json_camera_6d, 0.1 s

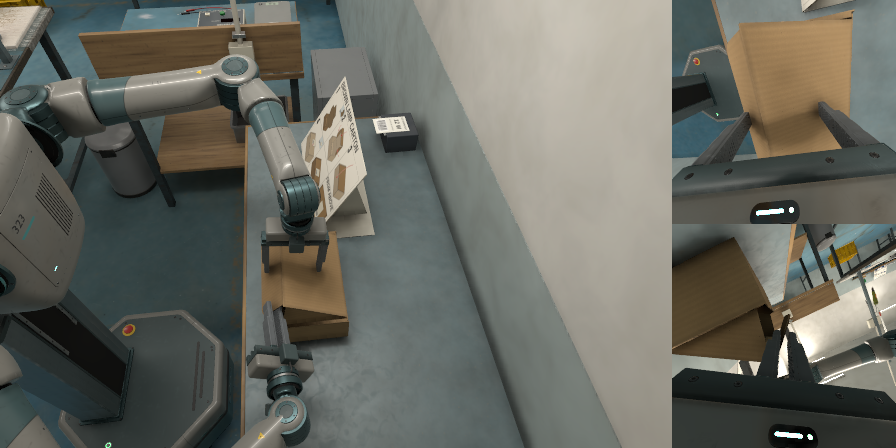R -145 193 981, -23 -65 72, -83 -26 -50, 13. L -105 102 1054, -12 61 78, 99 -1 16, 115. Base. Camera 1050, 1 -61 -80
{"right": {"position": [-0.145, 0.193, 0.981], "rotation": [-0.513, 0.712, 0.479, -0.827, -0.261, -0.498], "gripper": 0.013}, "left": {"position": [-0.105, 0.102, 1.054], "rotation": [-0.102, -0.794, 0.599, 0.987, -0.006, 0.159], "gripper": 0.115}, "base": [0.000, 0.000, 0.000]}

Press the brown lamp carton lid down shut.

{"right": {"position": [-0.139, 0.210, 0.960], "rotation": [-0.511, 0.713, 0.481, -0.828, -0.258, -0.498], "gripper": 0.014}, "left": {"position": [-0.104, 0.103, 1.056], "rotation": [-0.103, -0.793, 0.600, 0.988, -0.010, 0.156], "gripper": 0.115}, "base": [0.000, 0.000, 0.000]}
